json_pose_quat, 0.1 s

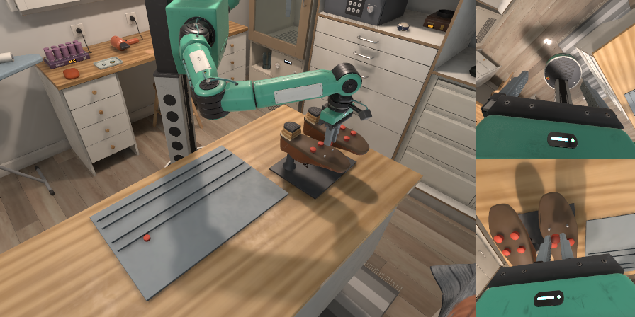R 570 -578 198, -1 0 -100, -64 -77 0, 19. L 417 185 370, 0 0 -100, 0 -100 0, 110. Base. Camera 376 -1391 797, -9 75 -65, 99 12 0
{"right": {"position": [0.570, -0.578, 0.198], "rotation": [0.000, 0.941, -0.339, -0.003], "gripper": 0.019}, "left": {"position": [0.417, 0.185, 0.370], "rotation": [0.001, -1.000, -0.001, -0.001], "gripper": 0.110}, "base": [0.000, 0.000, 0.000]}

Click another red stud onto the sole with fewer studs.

{"right": {"position": [0.580, -0.571, 0.195], "rotation": [0.000, 0.942, -0.337, -0.002], "gripper": 0.010}, "left": {"position": [0.416, 0.184, 0.371]}}
